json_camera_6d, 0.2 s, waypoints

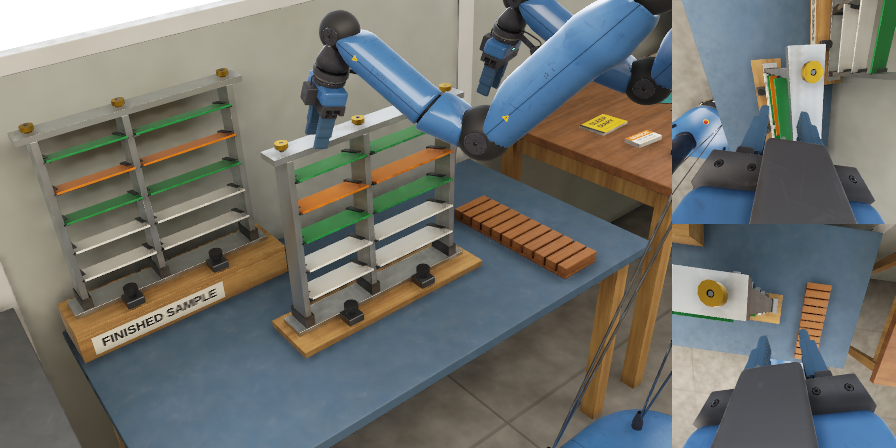R 359 -325 1611, -15 73 67, 60 -47 65, 42. L -38 -178 1379, -20 77 61, -34 -64 69, 42. Base. Camera 1074, -7 -85 -52
{"right": {"position": [0.359, -0.325, 1.611], "rotation": [-0.788, -0.500, 0.360, 0.596, -0.472, 0.650], "gripper": 0.042}, "left": {"position": [-0.038, -0.178, 1.379], "rotation": [-0.917, 0.072, -0.391, -0.344, -0.637, 0.689], "gripper": 0.042}, "base": [0.000, 0.000, 0.000]}

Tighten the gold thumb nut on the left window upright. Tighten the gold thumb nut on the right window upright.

{"right": {"position": [0.327, -0.349, 1.601], "rotation": [-0.973, -0.231, -0.002, 0.148, -0.629, 0.763], "gripper": 0.042}, "left": {"position": [-0.102, -0.194, 1.380], "rotation": [-0.786, 0.335, -0.520, -0.618, -0.447, 0.646], "gripper": 0.042}, "base": [0.000, 0.000, -0.001]}
